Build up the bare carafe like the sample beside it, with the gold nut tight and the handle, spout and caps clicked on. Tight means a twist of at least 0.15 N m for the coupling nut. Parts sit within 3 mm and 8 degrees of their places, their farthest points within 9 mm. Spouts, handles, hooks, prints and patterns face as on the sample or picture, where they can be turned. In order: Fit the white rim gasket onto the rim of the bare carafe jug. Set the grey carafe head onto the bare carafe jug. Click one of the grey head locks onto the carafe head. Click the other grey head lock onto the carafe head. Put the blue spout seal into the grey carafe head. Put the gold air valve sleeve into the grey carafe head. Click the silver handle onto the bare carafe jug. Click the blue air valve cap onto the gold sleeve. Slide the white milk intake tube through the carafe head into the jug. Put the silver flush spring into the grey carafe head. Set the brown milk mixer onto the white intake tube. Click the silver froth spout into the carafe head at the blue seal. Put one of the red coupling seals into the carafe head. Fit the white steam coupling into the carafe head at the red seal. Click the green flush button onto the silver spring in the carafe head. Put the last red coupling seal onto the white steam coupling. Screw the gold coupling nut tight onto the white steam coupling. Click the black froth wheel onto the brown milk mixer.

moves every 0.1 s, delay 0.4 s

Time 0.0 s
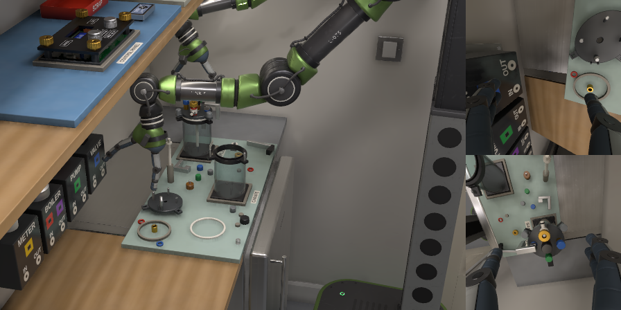C530 R472716737500600500404500529126t500425646i512574647m488574647e538634754 L434740651452588497584545471126t500575645i512426647m488426647e533678659

R505498501 L502499501
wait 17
Rt500501500i500499500m500499500 L502498500t500499500i500501500m500501500
R505500498501499501500t500509500i500491500m500491500 L502497498500501501500t500491500i500509500m500509500
R504503493503496503500t500512500i500488500m500488500 L502496496500502501500t500488500i500512500m500512500
R503507484507492506500t500511500i500489500m500489500e506515483 L502495491500505502500t500489500i500511500m500511500
R502510475511488509500t500510499i500490499m500490499e510521474 L502492486500508503500t500489500i500511500m500511500
R500513465515483513500t500511500i500489500m500489500e516525465 L505490481499512504500t500489500i500511500m500511500
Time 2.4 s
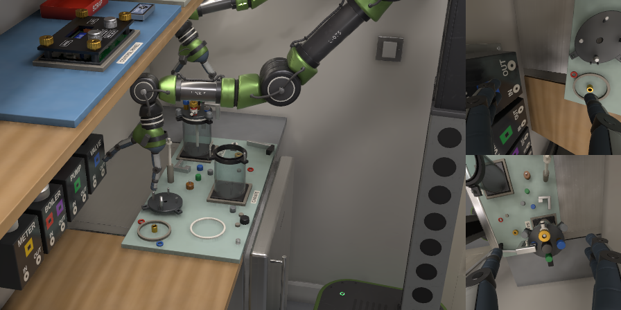C530 R472716737500600500404500529126t500426646i512573647m488573647e538634754 L434740651452588497584545471126t500574646i512427647m488427647e533678659

R498514456517479516500t500511500i500489500m500489500e520522458 L507487477499516504500t500489500i500511500m500511500
R495513449518473520500t500512500i500488500m500488500e525525455 L511487475498519504500t500489500i500511500m500511500
R493509445518469523500t500511498i500489497m500489497 L514485476497521504500t500489498i500511497m500511497
R491503445517466524500t500511493i500489492m500489492 L518486478495523503500t500489494i500511493m500511493
